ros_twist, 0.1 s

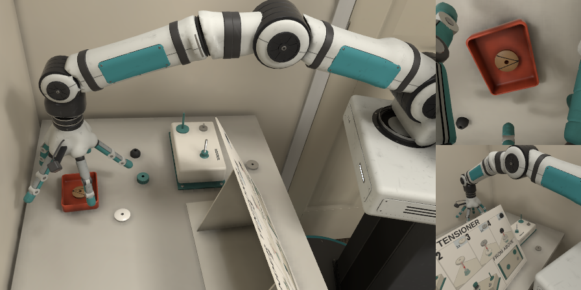R 777 138 849, -1 0 -100, 63 -78 -1, 158, tips 0 -88 147, 111 -36 131, 51 70 148, -51 70 148, -111 -36 131. Base. Camera 485 765 1550, -1 -75 -66, -99 -9 12

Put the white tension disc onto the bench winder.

twist: {linear: {x: 0.000, y: 0.000, z: 0.000}, angular: {x: 0.00, y: 0.00, z: 0.00}}
gripper: {position: 0.158}
thumb: {thumb_x: 0.000, thumb_y: 0.000, thumb_z: 0.000}
index: {index_x: 0.000, index_y: 0.000, index_z: 0.000}
middle: {middle_x: 0.000, middle_y: 0.000, middle_z: 0.000}
ring: {ring_x: 0.000, ring_y: 0.000, ring_z: 0.000}
little: {little_x: 0.000, little_y: 0.000, little_z: 0.000}
cmd_vel: {linear: {x: 0.000, y: 0.000}, angular: {z: 0.00}}
